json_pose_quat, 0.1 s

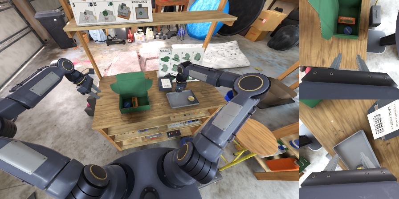R 508 -320 989, 0 0 -100, 89 -45 0, 68. L 526 222 1080, 0 -34 -94, -100 1 0, 46. Base. Head -12 52. Camera 47 -15 1561, 61 -12 -79, -20 -98 0
{"right": {"position": [0.508, -0.320, 0.989], "rotation": [0.001, -0.853, -0.522, -0.001], "gripper": 0.068}, "left": {"position": [0.526, 0.222, 1.080], "rotation": [0.125, 0.692, -0.700, 0.123], "gripper": 0.046}, "base": [0.000, 0.000, 0.000], "head": [-0.202, 0.902]}

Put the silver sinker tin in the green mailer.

{"right": {"position": [0.504, -0.373, 0.989], "rotation": [0.002, -0.864, -0.503, -0.001]}}
